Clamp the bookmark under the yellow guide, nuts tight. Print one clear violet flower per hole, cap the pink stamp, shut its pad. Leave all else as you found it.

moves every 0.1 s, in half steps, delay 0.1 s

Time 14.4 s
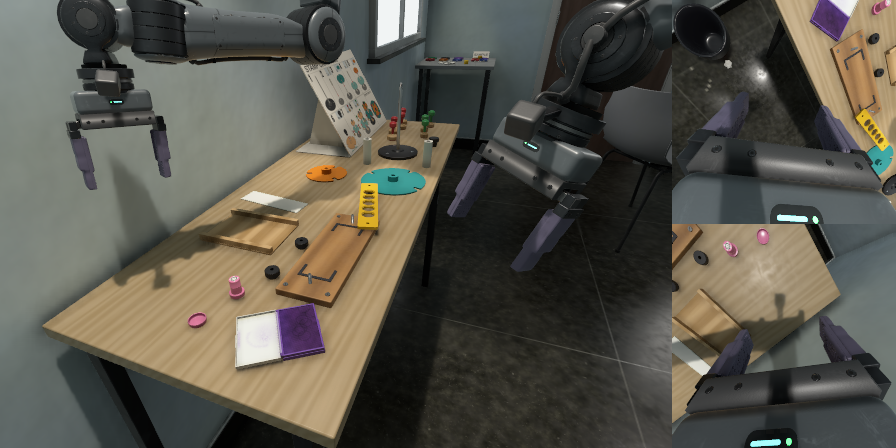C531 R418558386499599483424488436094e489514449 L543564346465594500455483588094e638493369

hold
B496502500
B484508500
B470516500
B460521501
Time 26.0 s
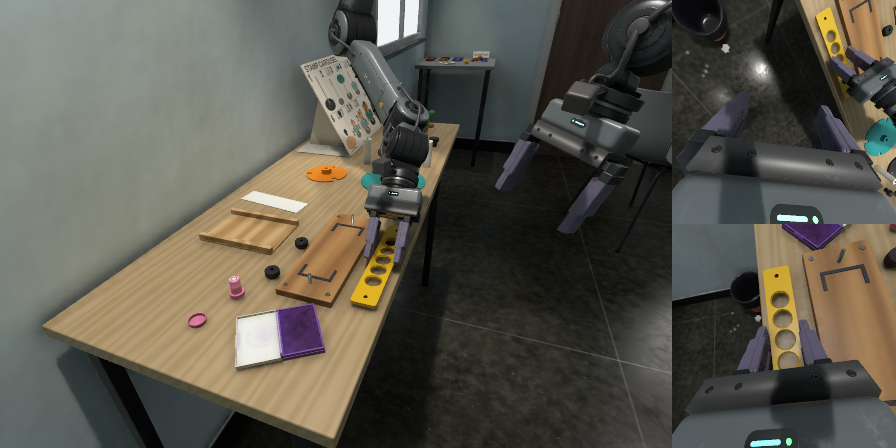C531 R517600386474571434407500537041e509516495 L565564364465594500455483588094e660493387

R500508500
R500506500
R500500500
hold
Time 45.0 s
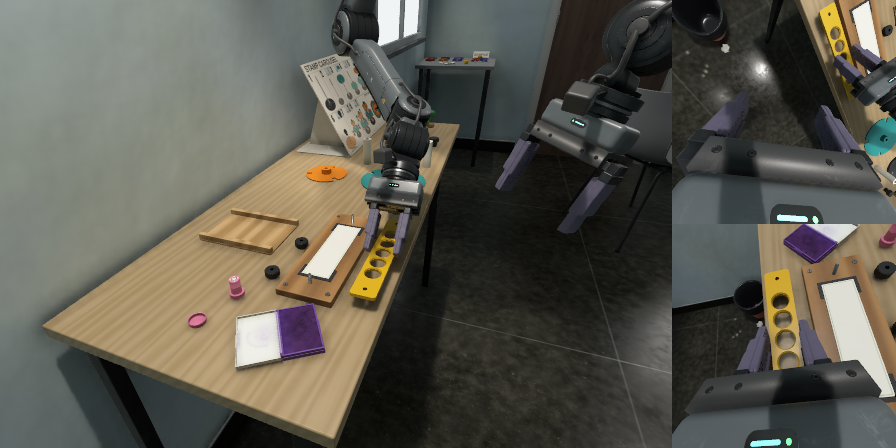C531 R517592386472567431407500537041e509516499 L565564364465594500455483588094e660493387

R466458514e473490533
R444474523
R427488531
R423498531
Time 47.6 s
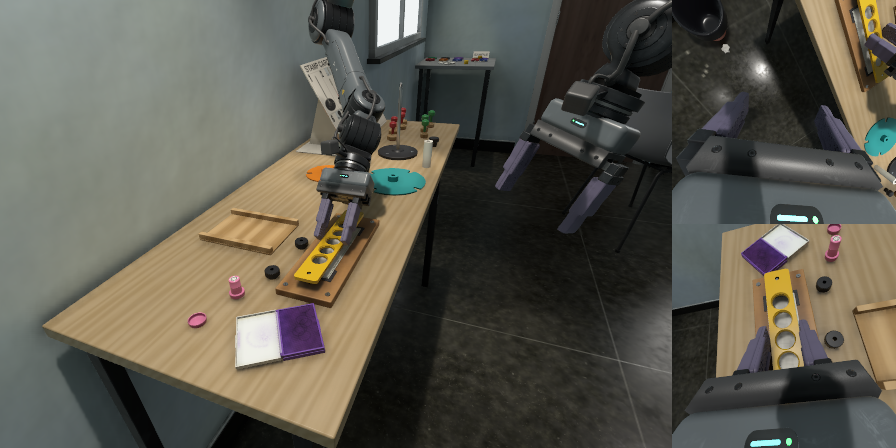C531 R495595394472566431407500538041e497511507 L565564364465594500455483588094e660494387

R500510500
R500510500
R501510502
R501508502
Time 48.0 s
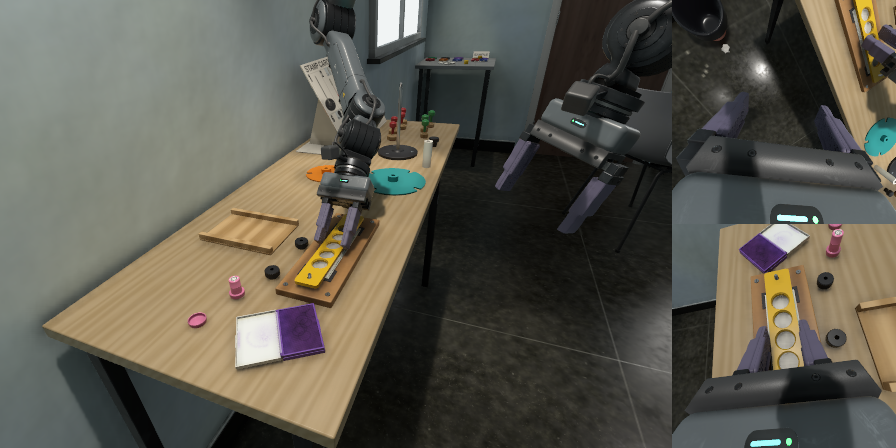C531 R495597395472566431407500538041e498512506 L565564364465594500455483588094e660494387

R500506500
R500500500
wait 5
R500500500500500500515
hold
hold
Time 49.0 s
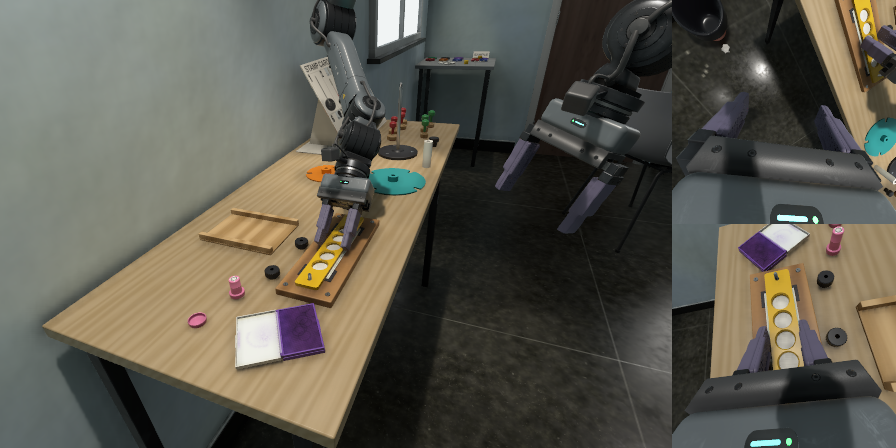C531 R495597395472566431407500538041e498512506 L565564364465594500455483588094e660494387

hold
hold
hold
R500498500
R500488500
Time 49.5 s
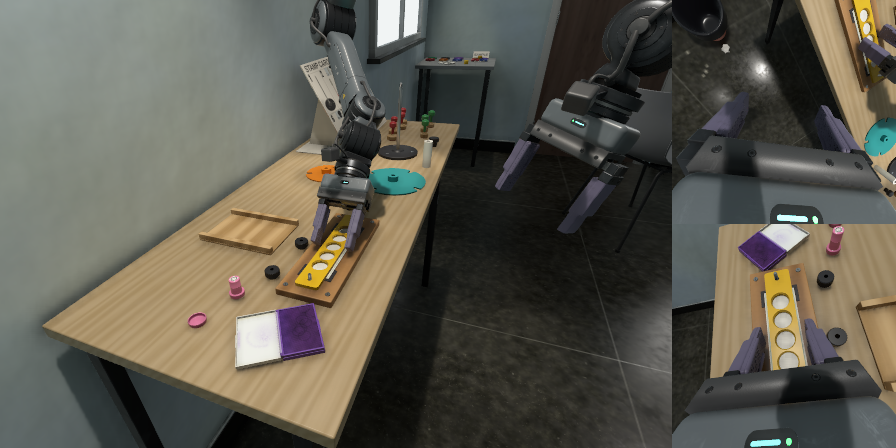C531 R495597395472566431407500538056e498512506 L565564364465594500455483588094e660494387

R500476500
R498462501
R500454500
R500460500
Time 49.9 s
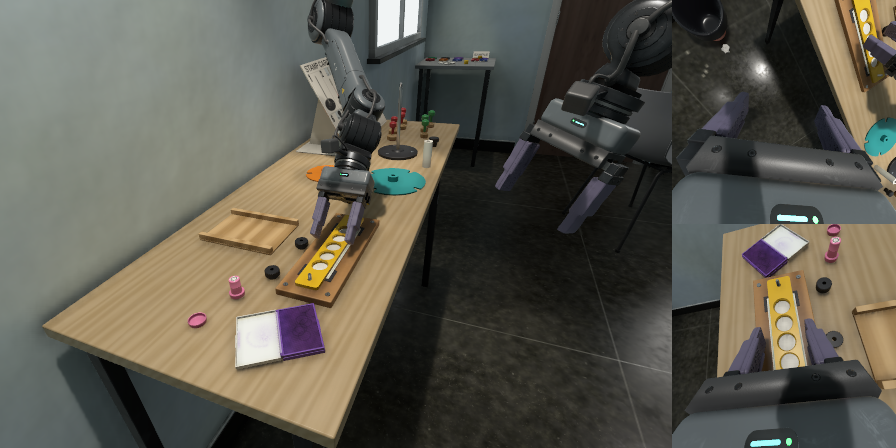C531 R495592395472566431407500538056e496511509 L565564364465594500455483588094e660494387

R499476498
R499488498
hold
hold
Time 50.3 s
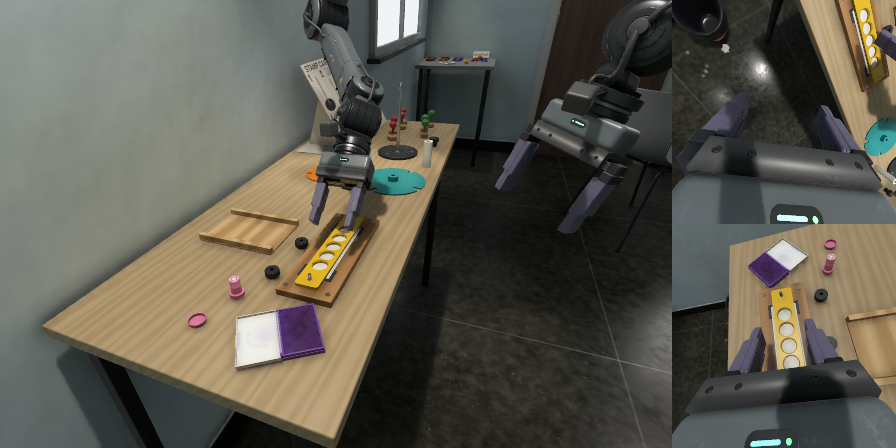C531 R495586394472566431407500538056e494509511 L565564364465594500455483588094e660494387

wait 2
R502500499 B500501499
R503500498500498500500 B501501497
R505500497 B502502495
R502500496500498500500 B502502493
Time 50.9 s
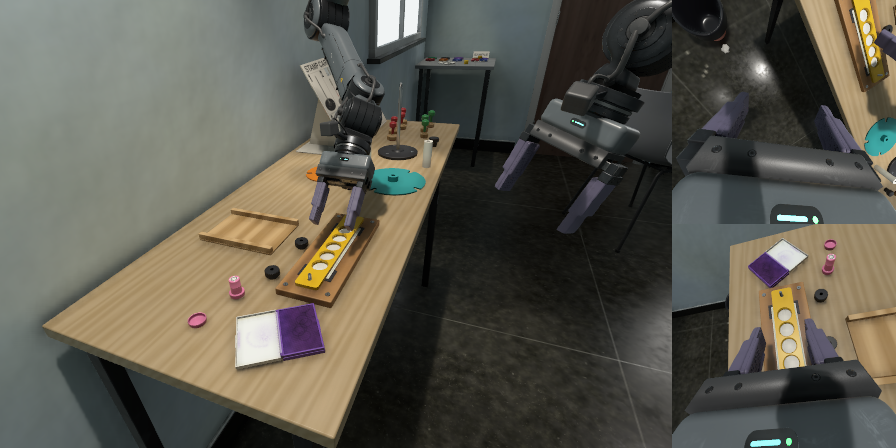C531 R495586395472566431407500537056e494509511 L565564364465594500455483588094e660494387

R506500494500496500500 B502503491
R507500496500496500500 B502504490
R507500493500496500500 B503504489
R509500492500494500500 B504505487
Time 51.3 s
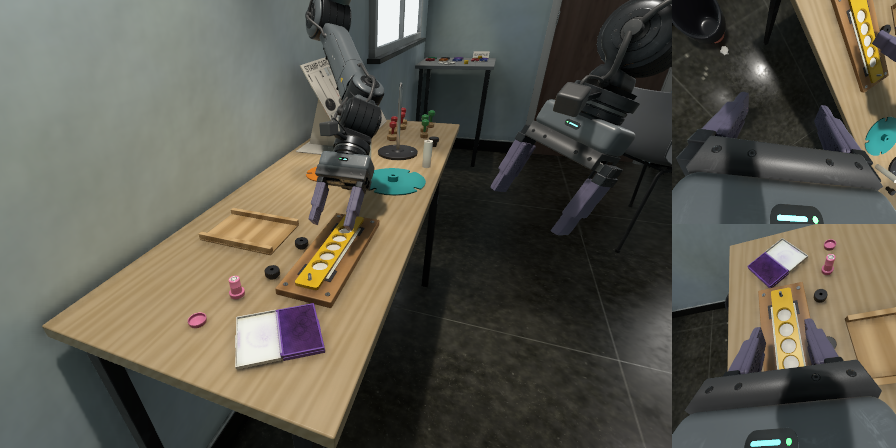C531 R495586395472566431407500538056e496509511 L562564363465594501458483589094e657494382

R509500492500494500500 B504505485
R510500493500494500500 B504506484
R511500492500492500500 B504506483
R512500489500492500500 B505507482
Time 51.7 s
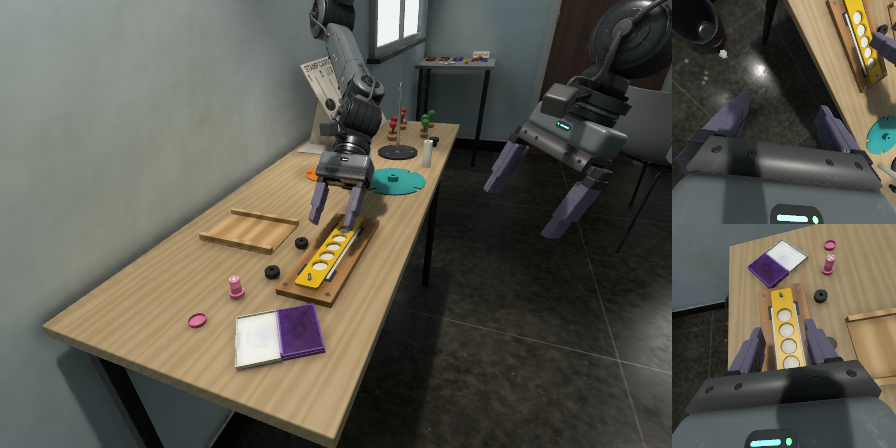C531 R495586395472566431407500538056e498509512 L559564362465594502461483591094e655494378

R512500489500492500500 B505507481
R514500489499492498500 B505507480
R513500490500492500500 B506507479
R512500490500492500500 B506508478
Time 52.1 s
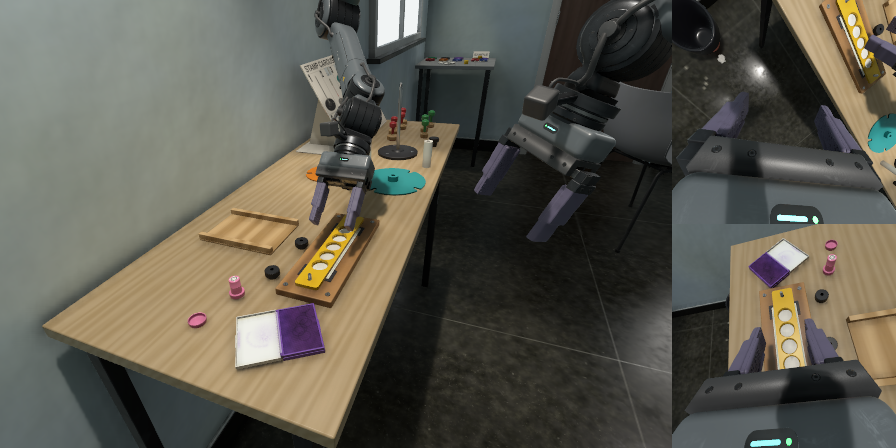C531 R495586395472566430407500538056e502509513 L554564361465594505468483593094e650494369

R514500486500490500500 B506508477
R516502488500490500500 B506509477
R515500489500490500500 B506509477
R515498486500490500500 B506508476
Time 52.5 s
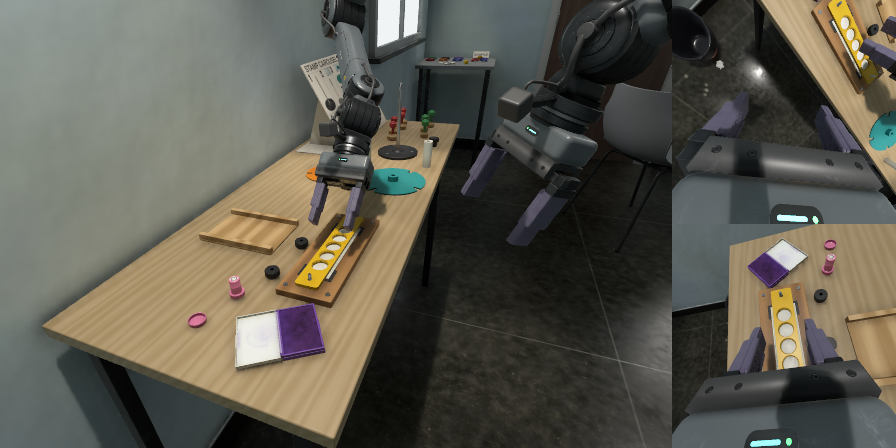C531 R495586395472566431407500537056e506509513 L548564359465594507474483595094e645494360

R514498486500492500500 B506508476
R514500489500492500500 B507509476
R517500488500490500500 B507509477
R515500487500490500500 B506508477
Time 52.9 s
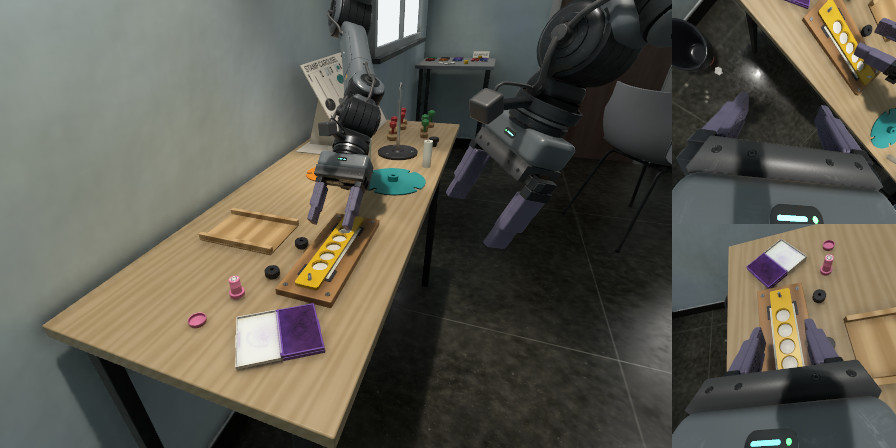C531 R494586395472566431408500538056e510509513 L542564359466594510481483597094e640494354

R513500488500490500500 B506508477
R516500490500490500500 B506508477
R515500489500492500500e503502497 B506508478
R512500489500492500500 B505508479
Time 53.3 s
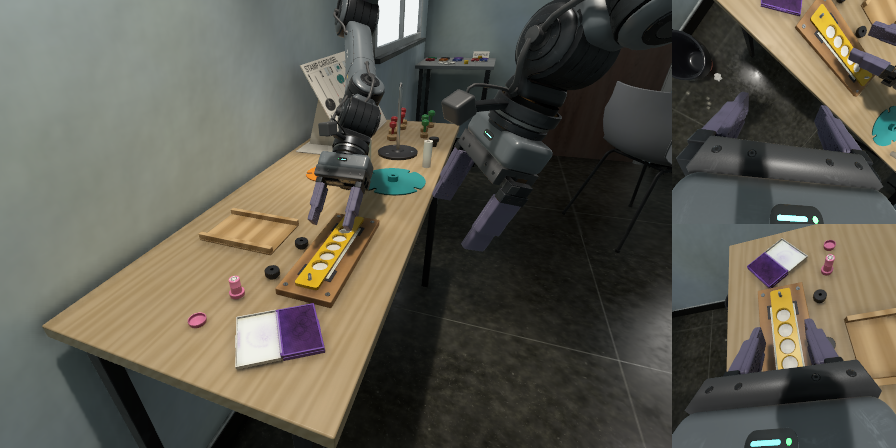C531 R494586394472566431407500537056e515509514 L536564358467594512488483598094e632494345

R513502490500492500500 B505508480
R512500491500492500500 B505507481
R511500491500492500500 B505506482
R508500491500494500500 B505506483
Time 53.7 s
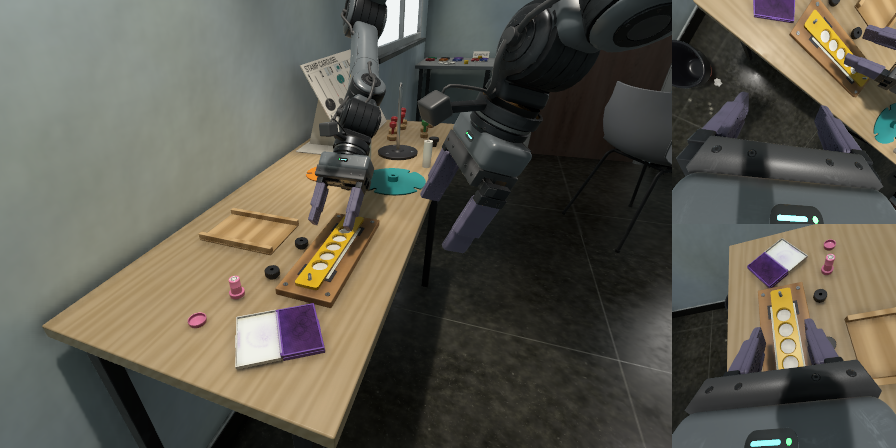C531 R494586394472566430407500537056e519509513 L531564358468594514494483598094e626494339

R510500492500494500500 B504506484
R511500490500494500500 B504505485
R509500494500494500500 B503505487
R506500494 B503504489
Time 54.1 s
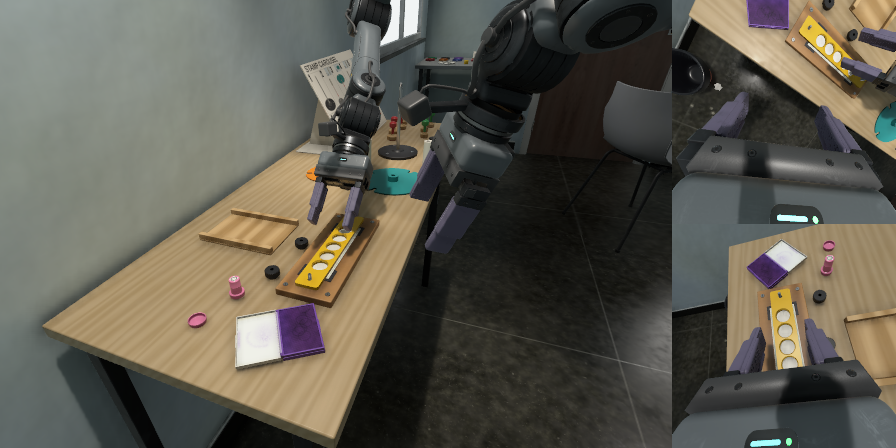C531 R494586394472566431407500538056e521509513 L527564358468594516499483599094e622494336

R508500495498496499500 B503504490
R505500496 B502503492
R501500498500498500500 B502502494
R504500498 B501502495
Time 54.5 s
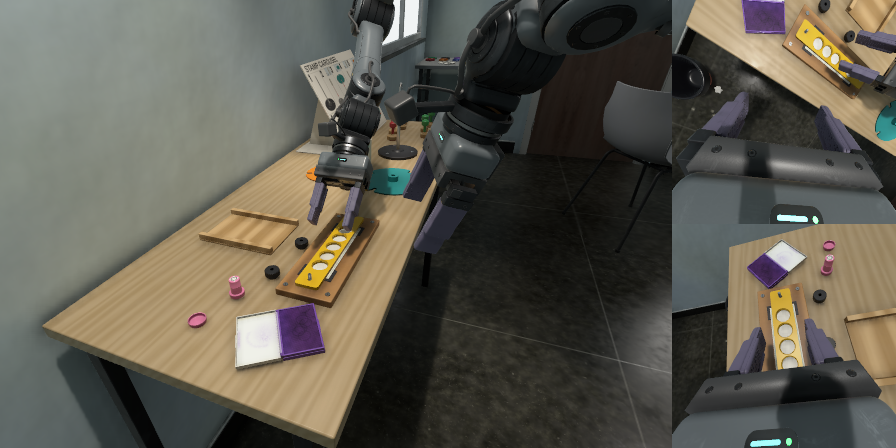C531 R494586395472566430408500538056e523509513 L524564358469594517502483599094e619494333

hold
B500500499
R502500501
hold
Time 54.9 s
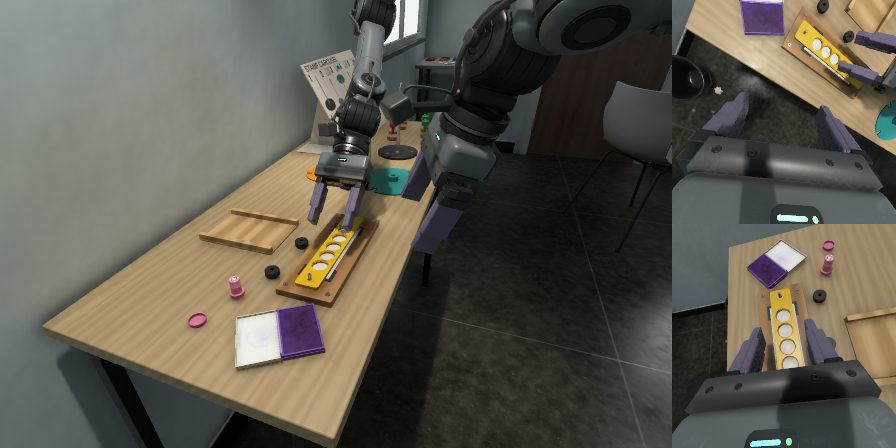C531 R494586395471566430408500538056e523509513 L524564358469594517503483599094e618494333

hold
hold
hold
R500498500e498506503 L500498500e499504497
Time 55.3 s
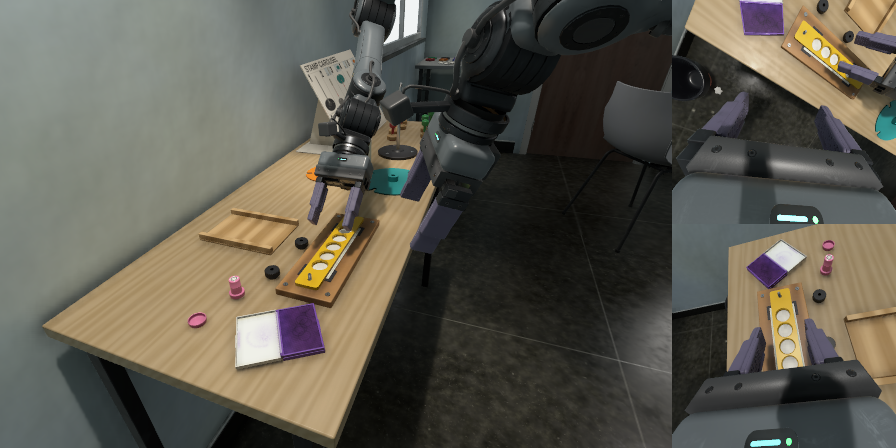C531 R494586395471566430408500538056e523509513 L524564358469594517503483599094e618494333

Re497510505 Le498510496
Re496514507 Le498514496
Re495518509 Le497516494
Re496522511 Le495520493
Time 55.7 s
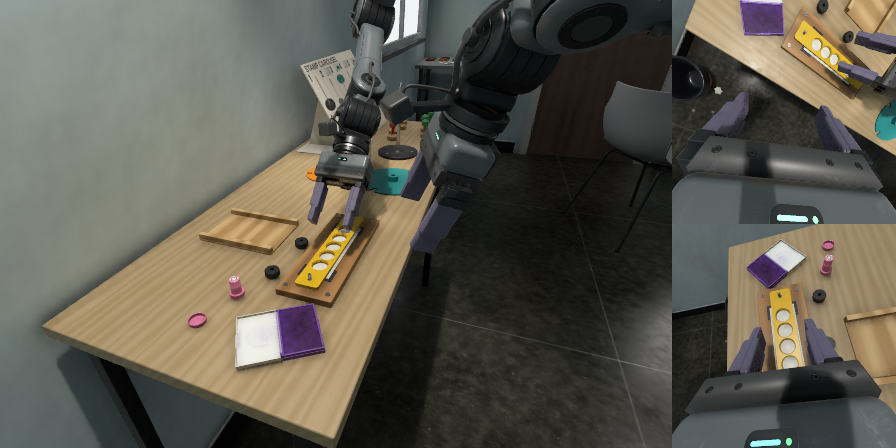C531 R494586395471566430408500538056e522512515 L524564358469594517503483599094e618496332

Re495526513 Le495524493
Re493528512 Le493526492
R500498500e492530514 Le492526491
Re492532514 Le492528491
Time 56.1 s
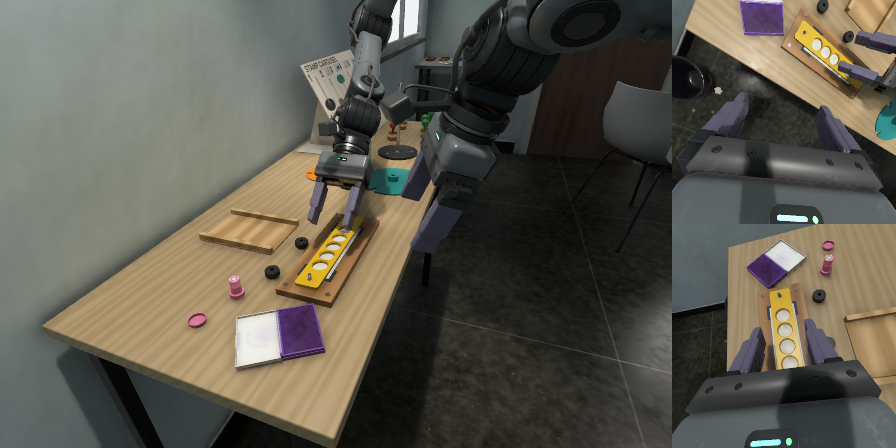C531 R494586395471566430408500538056e521519517 L524564358469594517503483599094e617502330

Re491532511 Le489528491
Re491532511 Le489526491
Re492532509 Le489526491
Re491532508 Le489526491
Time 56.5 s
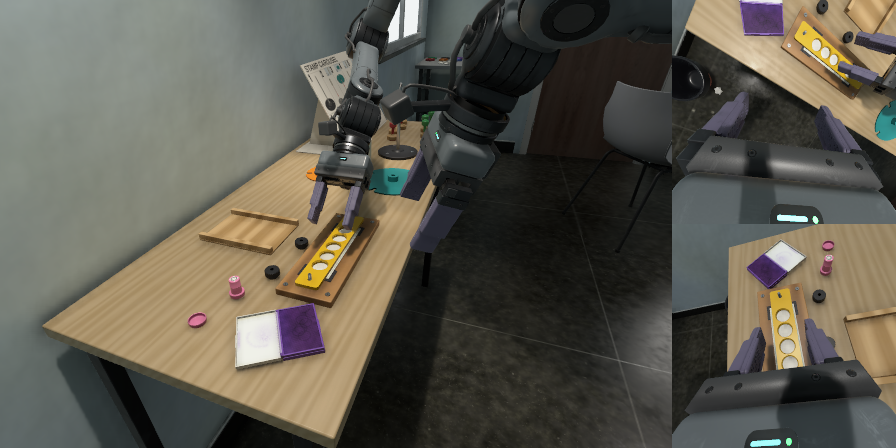C531 R494586395471566430408500538056e519526520 L524564358469594517503483599094e615508328

Re491532508 Le488518484
R498500499e492532507 Le488508477
Re492532507 Le489502475
Re493528505 Le490500478
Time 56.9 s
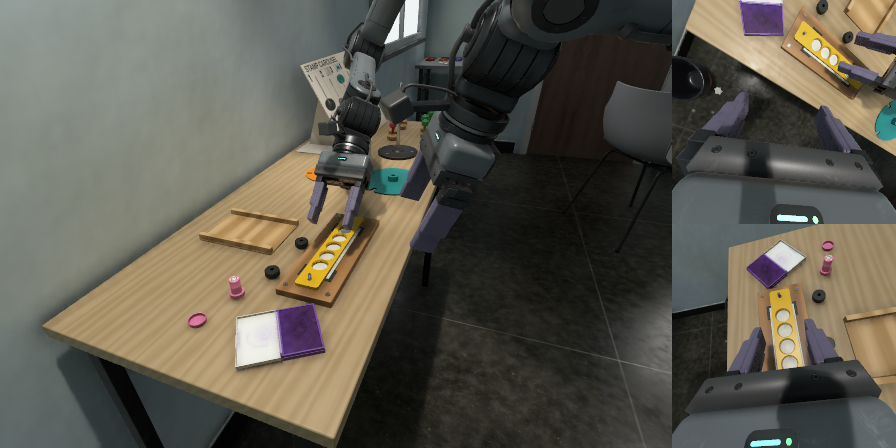C531 R494586395471566431408500538056e517533522 L524564358469594517503483599094e612511323

Re494524503 Le492500482
Re494520503 Le495498485
R500502500 L500502500
R500502500e497510501 Le497500494
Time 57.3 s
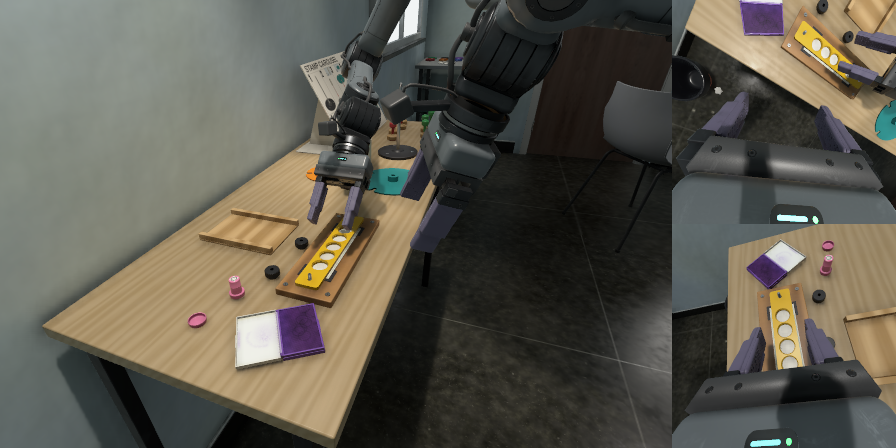C531 R494586395471566430408500538056e516537522 L524564358469594517503483599094e611511320

Re499508502
hold
hold
hold
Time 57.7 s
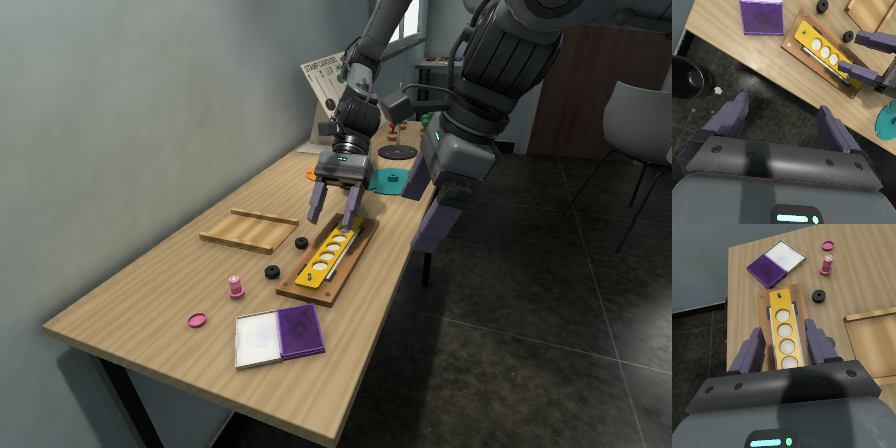C531 R494586395471566430408500538056e516538523 L524564358469594517503483599094e611511320

hold
R496502495508492502484 L518502501e517490491
R489504491515484506500 L538502501e535476479
R478506485525476509500 L561502498e557458468
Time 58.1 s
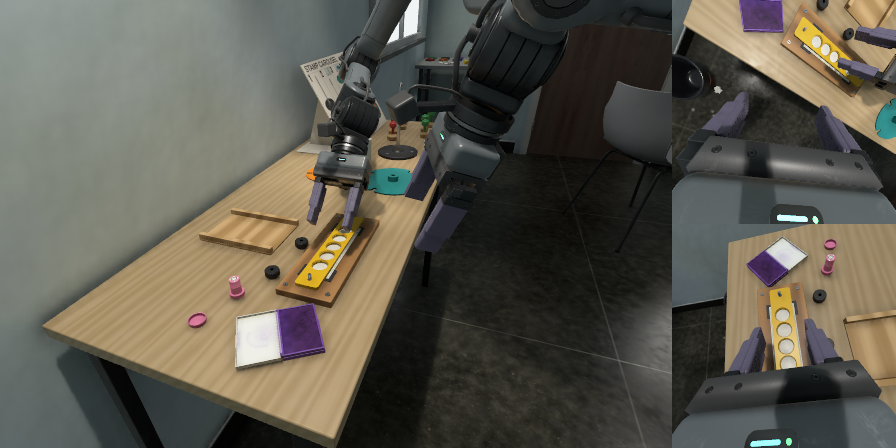C531 R493586394474569433406496533056e513538520 L528564359469594517503483599094e614508317

R474508485533468512500 L581504500e574448466
R472506484534466513500 L587504501e579448474
R471508486536464514500 L581506503e576460483
R471508486536464514500 L560504504
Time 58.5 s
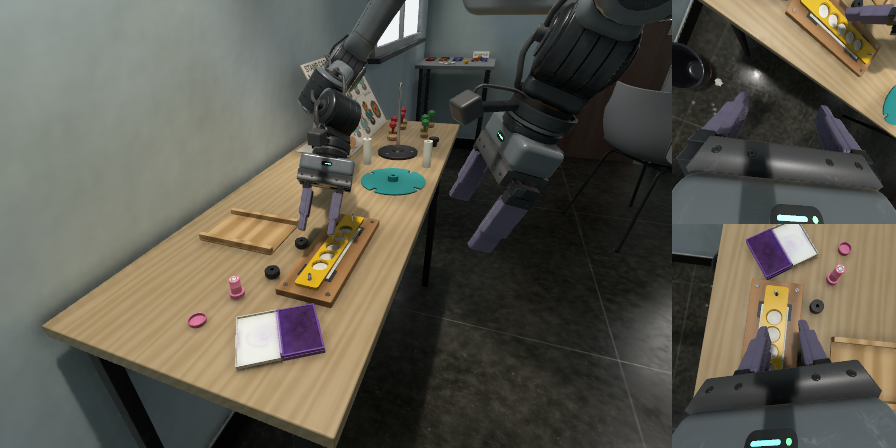C531 R488588391481581444402483509040e505537511 L544565359469594517503483599094e627500312

R468508487536464514500 L533502503
R468508487536462509500 L513500501
R469506485534460505500
R472506484531456502500
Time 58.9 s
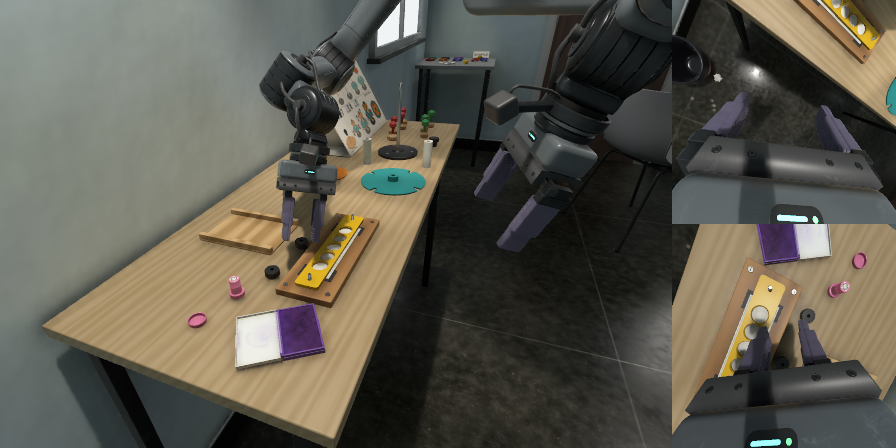C531 R480589387488593465407477471040e493533486 L550565359469594517503483599094e636497311

R474506485531456499500e456446411
R473504487531456499500e452430411
R470504488531458499500e459426410
R472504489529458498500e472426408
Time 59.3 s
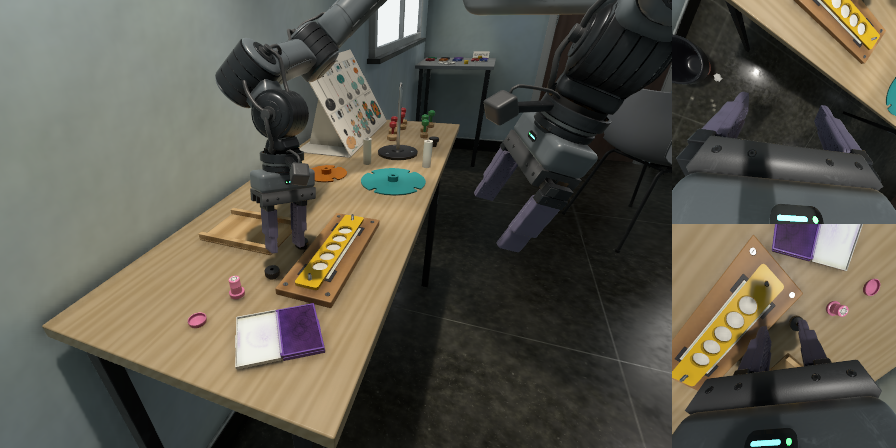C531 R474590384496598482420486441040e486523472 L550565359469594517503483599094e635497311

R474502490527462497500e486430411
R479502493520472497500e497448432
R487500495512484500500e503470458
Re502486480
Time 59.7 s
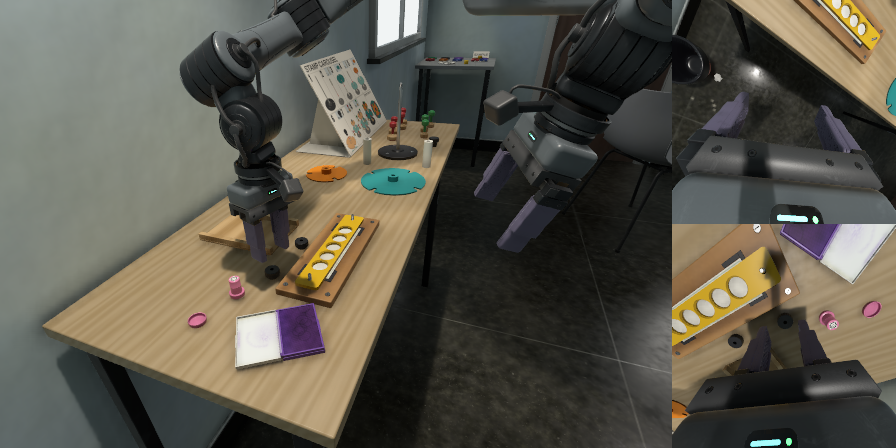C531 R469591382500600499438499422040e482509454 L550565359469594517503483599094e635497311

R500502500502498501500
hold
hold
hold
R499508502
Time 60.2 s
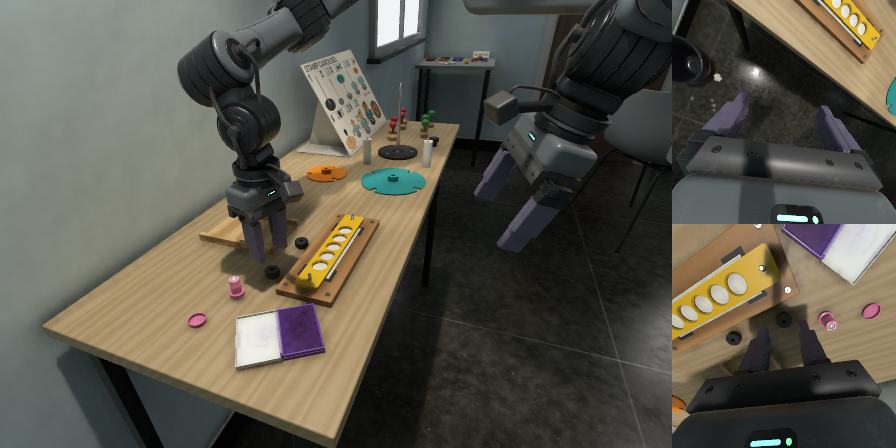C531 R469591382500600500439500421040e483507451 L550565359469594517503483599094e635497311

R499516502
R502526501e500496496
R501532498e499492493
R499532497e500494491
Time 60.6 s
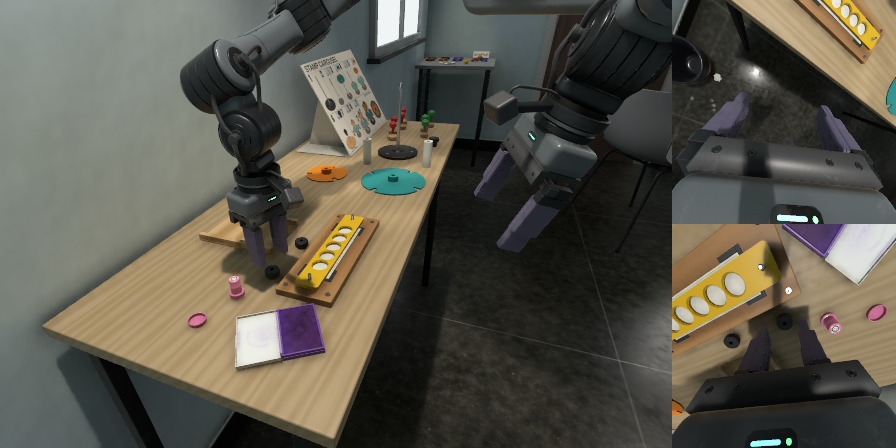C531 R469595382500600500439500421040e483507451 L550565359469594517503483599094e635497311

R500528500e502496492
R500524500e504498493
R500522500e504500493
R500516500e503498495
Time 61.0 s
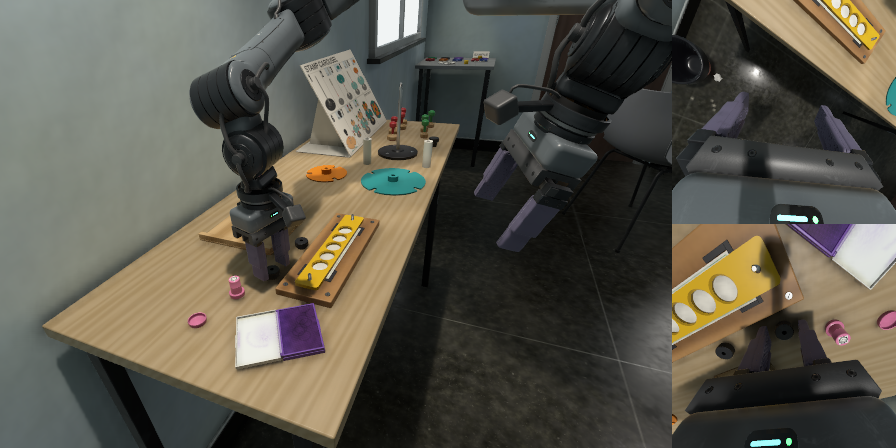C531 R469601382500600500439500421040e484506449 L550565359469594517503483599094e635497311

R500508500e500496496 L500500500
hold
hold
hold
